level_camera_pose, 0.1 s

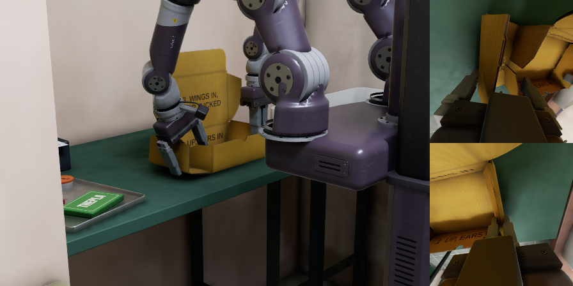R 112 382 1565, 0 100 -1, 69 0 73, 13. L -67 398 1378, 29 91 29, 62 -41 67, 94. Base. Camera 443, 0 26 97, 100 1 0
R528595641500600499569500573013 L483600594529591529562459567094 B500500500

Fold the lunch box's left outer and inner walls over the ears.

R528596641501600500569500573009 L485595596529591530562458566094
